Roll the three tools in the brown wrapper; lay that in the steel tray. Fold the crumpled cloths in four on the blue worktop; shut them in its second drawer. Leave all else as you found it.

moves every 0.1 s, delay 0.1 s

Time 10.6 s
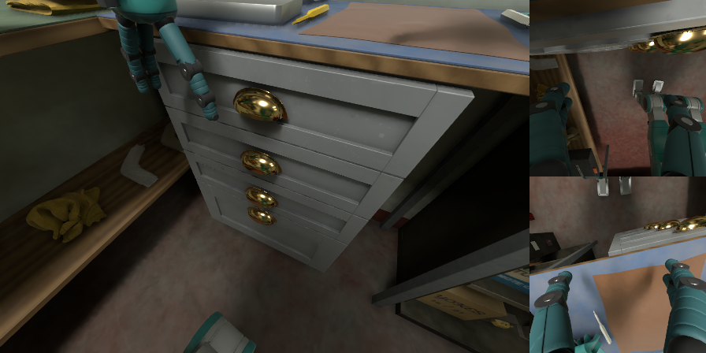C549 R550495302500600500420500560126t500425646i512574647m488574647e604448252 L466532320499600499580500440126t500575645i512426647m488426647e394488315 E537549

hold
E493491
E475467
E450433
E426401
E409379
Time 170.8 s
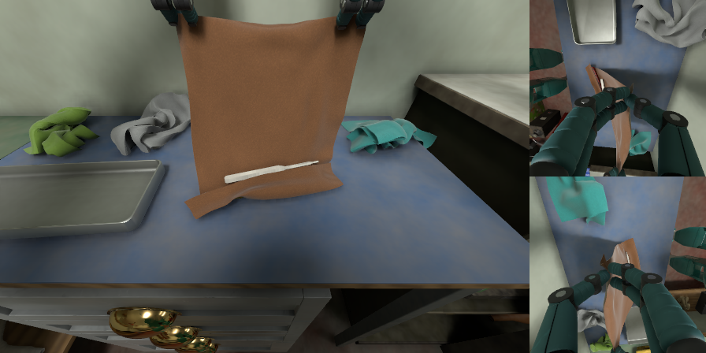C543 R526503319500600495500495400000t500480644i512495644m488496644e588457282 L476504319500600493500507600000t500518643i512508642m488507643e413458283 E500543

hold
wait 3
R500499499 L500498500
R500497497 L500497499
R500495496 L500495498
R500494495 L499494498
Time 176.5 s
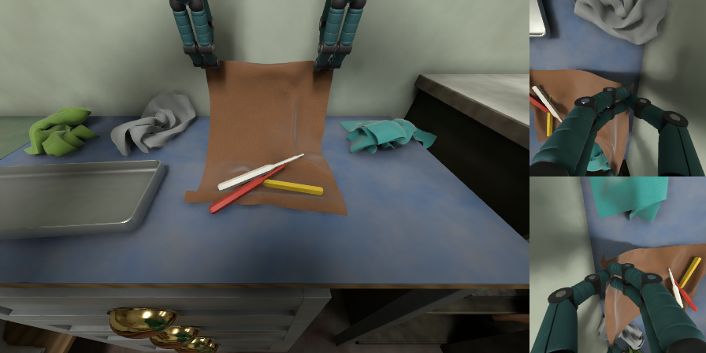C543 R526521341500597524500524403000t500480644i512495644m488495644e586464283 L476523342500597525500475597000t500518642i512508642m488507643e415464284 E500543

R500515513504500500500 L500514512503500500500
R500515514504500500500 L500514511503500500500
R500515513504500500500 L500514511504500500500
R500515511504500500500 L500515510504500500500
R500516510503500500500 L500516509503500500500
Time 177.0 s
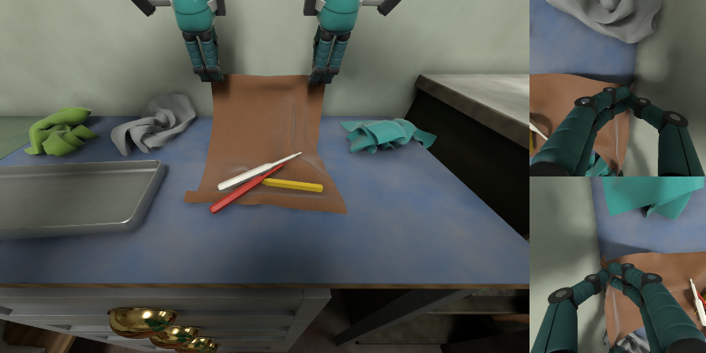C543 R526530349500595531500531405000t500481644i512495644m488495644e584469284 L476532349500595531500469595000t500518642i512508642m488507643e417470285 E500543

R500517509503500500500 L500517508503500500500
R500517509504500500500 L500517508503500500500
R500518508503500500500 L500517507503500500500
R500518508503500500500 L500517507503500500500e502506500
R500518508503500501500 L500517508504500499500
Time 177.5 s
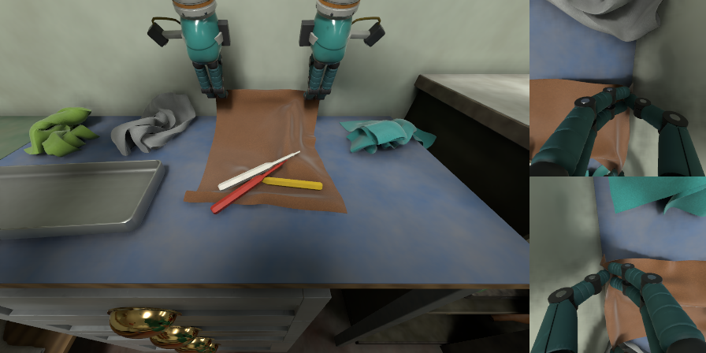C543 R526539353500594535500535406000t500481644i512495644m488495644e582474284 L476540353500594535500465594000t500518642i512508642m488507643e419474285 E500543

R500518508504500500500 L500517508504500500500
R500517508504500500500 L500516507503500500500
R500513506 L500513505502500500500
R500509504501500500500 L500509504
R500505502501500500500 L500505502501500500500
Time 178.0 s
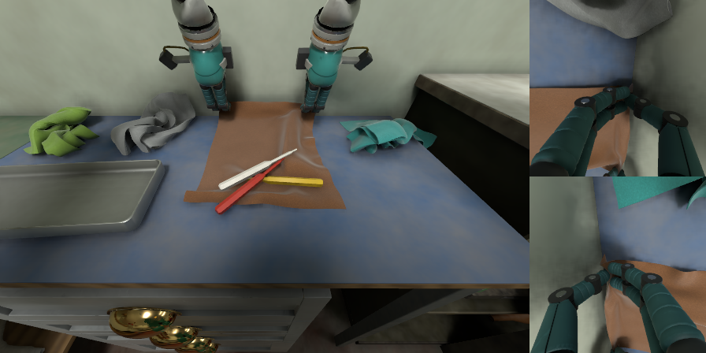C543 R526547358500592540500540408000t500481644i512495644m488495644e580479284 L476548357500592540500460592000t500518642i512508642m488507643e421478285 E500543

hold
hold
hold
hold
hold
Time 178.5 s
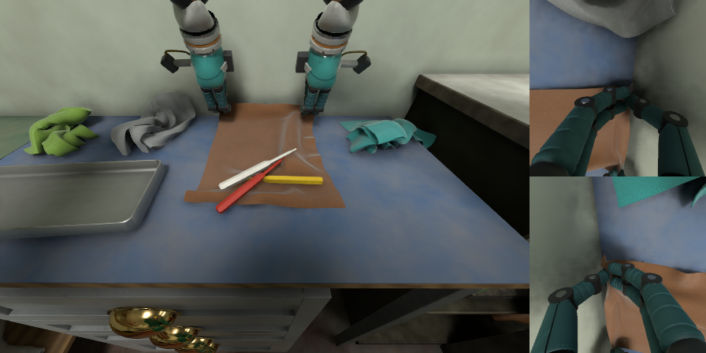C543 R526548358500591541499541409000t500481644i512495644m488495644e580480284 L476549357500591541500459591000t500518642i512508642m488507643e421479285 E500543

hold
hold
hold
hold
hold
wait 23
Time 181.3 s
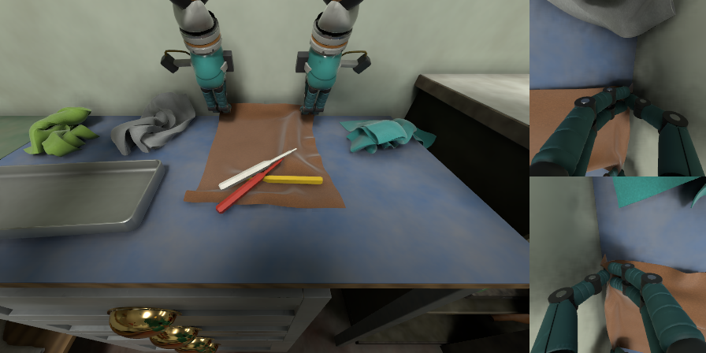C543 R526548358500591541499541409000t500481644i512495644m488495644e580480284 L476549357500591541500459591000t500518642i512508642m488507643e421479285 E500543

hold
hold
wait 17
Rt500514494i500492495m500492495 Lt500489496i500504497m500505496
Rt500508497i500505499m500505499 Lt500494499i500492501m500493500
Rt500501501i500519502m500519502 Lt500500502i500478504m500479503
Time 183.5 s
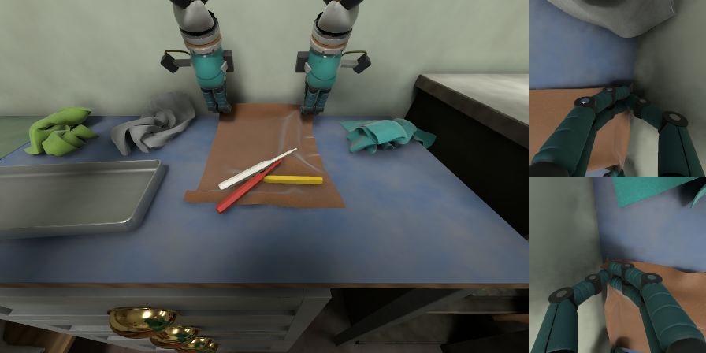C543 R526548358500591541499541409000t500482643i512496644m488497644e580480284 L476549357500591541500459591000t500517642i512506643m488505643e421479285 E500543

Rt500498502i500523503m500522503 Lt500504503i500475504m500476503
Rt500495503i500520503m500520503 Lt500505503i500479503m500480503
Ri500510501m500510501 Li500490501m500490501
hold
hold
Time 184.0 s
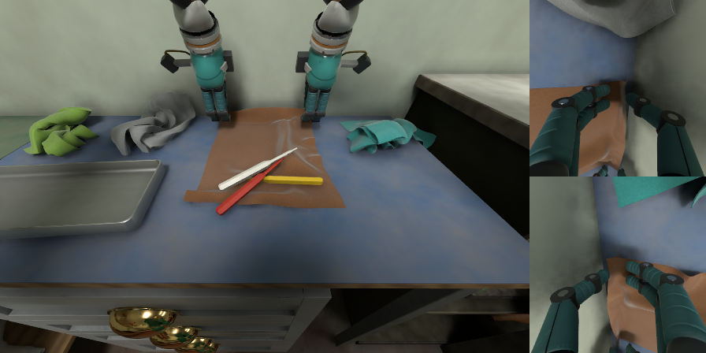C543 R526548358500591541499541409023t500480646i512519647m488519647e580480284 L476549357500591541500459591023t500520646i512481647m488481646e421479285 E500543

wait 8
R500495498498500500500t500498500i500502500m500502500 L500496498499500500500t500502500i500498500m500498500
R499489495496500500500 L499492496497500500500
R498482491494500500500m500501500 L498486494495500500500
R497480486492499500500 L497484492494500500500
R494482483492495499500 L496484491494499500500
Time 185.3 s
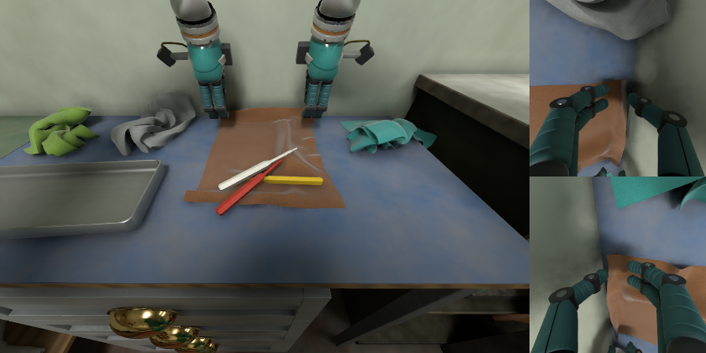C543 R526542355500594535500535406026t500478646i512521647m488521647e580476284 L475545355500593536500464593026t500522646i512479647m488479646e420476285 E500543

R492487479493492498500 L494487490494498500500
R489491476494490498500 L490489489495496499500
R487493475495489498500e501491501 L488490488495494499500
R486495474495489498500 L486493487495493499500
R487495474494488497500 L485495487496493499500
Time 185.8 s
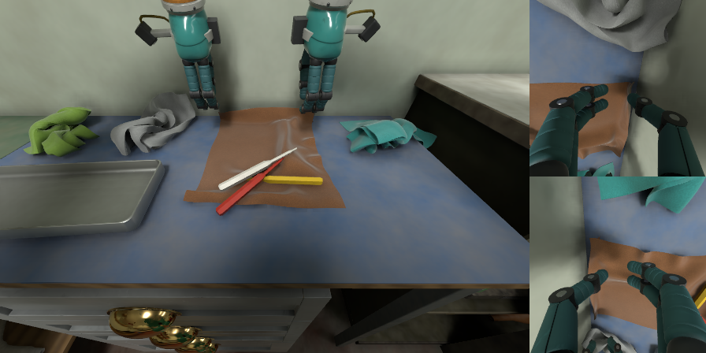C543 R520536342498597524517524404027t500478646i512521647m488521647e581472285 L470538349499596527493473596026t500522646i512479647m488479646e414472284 E500543

R486495475494488497500 L483497487496493499500
R485494475494489498500 L484496487495493498500
R486495474494489498500 L484496487495493498500
R487495474495489498500 L484496487496493499500
R486496474495489498500 L483496487496493499500
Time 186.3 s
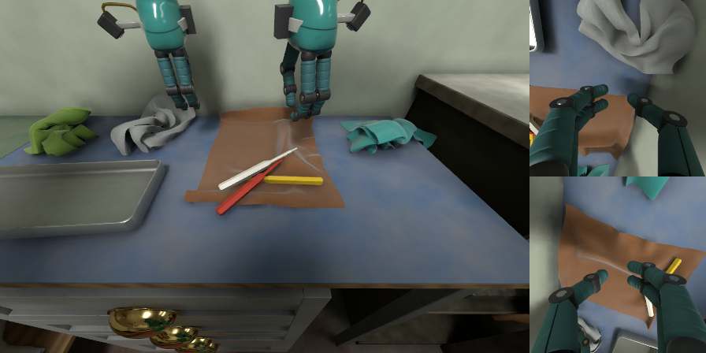C543 R513534329499599514536514408027t500478646i512521647m488521647e579470285 L462536342499598520481480596026t500522646i512479647m488479646e408471281 E500543

R485497475495489498500 L483496487495493499500
R483499476495489498500 L483496487495493499500
R482501477496489499500 L484496487496493499500
R482503477497489500500 L484496487496493499500e487493492
R482505477498489500500 L484496487495492499500
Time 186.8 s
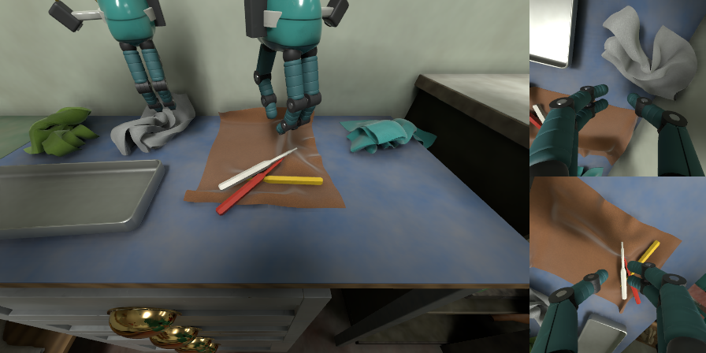C543 R504533315500600506556505418027t500478646i512521647m488521647e574470286 L453534334498599511467489594026t500522646i512479647m488479646e398469276 E500543

R481506477498488500500 L484495487495493499500
R480506477497489499500 L484497487495493499500
R480505478497489499500 L483496487496493499500
R481505479498489500500 L484496487496493499500
R485505483499491500500 L487497490497495499500
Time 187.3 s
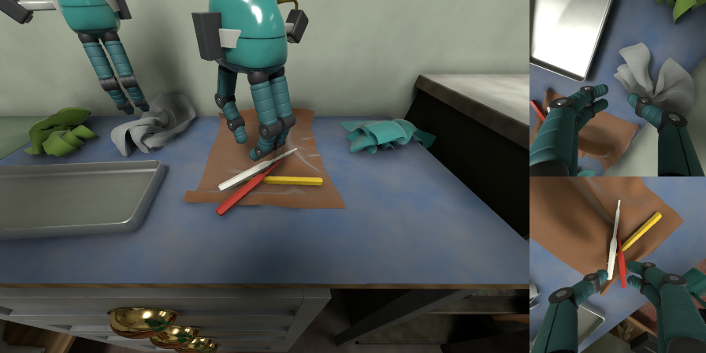C543 R493536302500600501573501431027t500478646i512521647m488521647e566473287 L444532327499600503455497589026t500522646i512479647m488479646e391467271 E500543

R490503488499494500500 L492498493498497499500
R496501494 L496499497498498500500
L499500499499499500500
R500500500
hold
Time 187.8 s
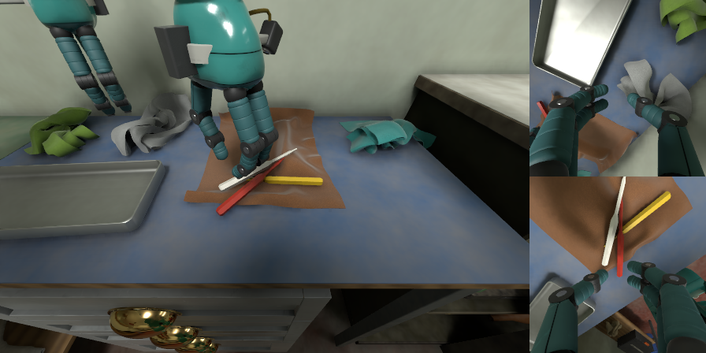C543 R490537298500600500577500437027t500478646i512521647m488521647e563473287 L441531324500600500450500587026t500522646i512479647m488479646e389466270 E500543

Rt500502500i500499500m500499500
R499502499i500498500
R499504498
R499507497500501500500m500499500
R498509496500502500500
R498511495e497503500
